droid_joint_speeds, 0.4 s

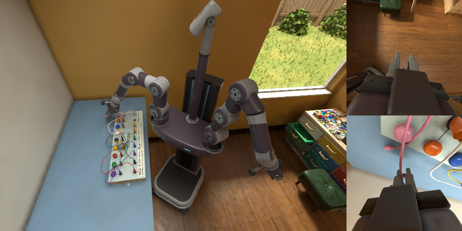R joints 90 -2 77 72 71 20 42, 127 -614 94, 31 -42 -85, 36 88 -30, 11. L joints 62 7 -9 142 114 -35 -66, 111 529 282, -30 55 -78, 87 50 2, 25. Torso joints 665. Base. Camera 712 248 1043, -63 -32 -70, -50 87 5

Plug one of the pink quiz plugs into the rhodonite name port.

[0.00, -0.41, 0.12, 0.18, -0.03, 0.16, -1.27, 1.00, 0.00, 0.01, 0.01, 0.00, -0.03, 0.01, 0.04, 0.74, 0.005, 0.000, 0.000, 0.000]
